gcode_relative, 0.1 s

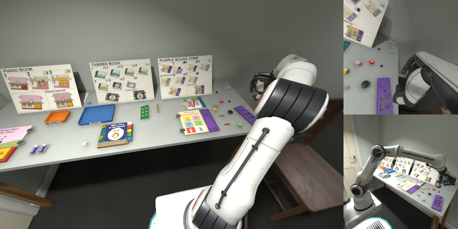R 590 -496 142, 2 -1 -100, 93 -37 3, 25, tips 23 34 155, 24 99 156, 9 62 105, -14 57 94, -30 55 85. Base. Camera 22 139 640, 70 -13 -70, -19 -98 0

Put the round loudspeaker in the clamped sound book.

G91 G1 X0.9 Y-1.6 Z-9.6 A0.0 B0.0 C0.0 S25.8
